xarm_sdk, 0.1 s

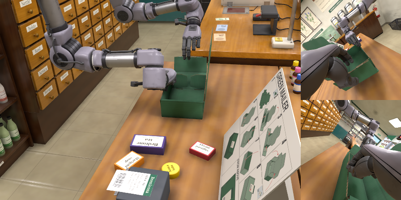R 361 -43 924, 0 43 -91, 0 91 43, 0, tips 15 50 120, 21 55 126, 5 49 123, -12 43 56, -28 41 51. L 420 189 971, 1 -30 -95, -4 95 -31, 47, tips 15 -16 124, 23 -78 125, 5 -77 125, -11 -40 65, -27 -37 59. Base. Camera 622 -1111 1504, -25 83 -49, 97 25 -6
right.set_servo_cartesian([361.2, -42.5, 923.7, 154.8, 0.0, 179.7])
right.set_gripper_position(0)
right.move_thumb(15.1, 50.5, 120.5)
right.move_index(21.1, 54.6, 126.4)
right.move_middle(5.0, 48.9, 123.3)
right.move_ring(-11.8, 43.2, 55.7)
right.move_little(-27.8, 40.7, 50.9)
left.set_servo_cartesian([419.9, 189.0, 971.5, -162.2, 0.0, -177.9])
left.set_gripper_position(415)
left.move_thumb(14.5, -15.5, 124.2)
left.move_index(23.3, -77.5, 125.1)
left.move_middle(5.0, -77.3, 125.3)
left.move_ring(-11.3, -39.6, 65.4)
left.move_little(-27.0, -37.3, 58.8)
base.move(0.0, 0.0, 0.0)

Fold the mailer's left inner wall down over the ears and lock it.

right.set_servo_cartesian([359.7, -41.6, 919.6, 155.0, -0.1, 179.7])
right.move_thumb(19.2, 72.9, 107.1)
right.move_index(19.0, 32.2, 116.2)
right.move_middle(5.0, 37.3, 116.4)
right.move_ring(-11.8, 43.7, 55.3)
right.move_little(-27.5, 40.2, 50.5)
left.set_servo_cartesian([418.9, 210.9, 988.0, -158.5, -0.3, -177.9])
left.set_gripper_position(445)
left.move_thumb(14.6, -14.4, 124.2)
left.move_index(23.6, -79.5, 125.2)
left.move_middle(5.0, -79.0, 125.3)
left.move_ring(-11.5, -39.7, 65.3)
left.move_little(-27.3, -37.2, 58.9)
base.move(-0.2, 0.0, 0.0)
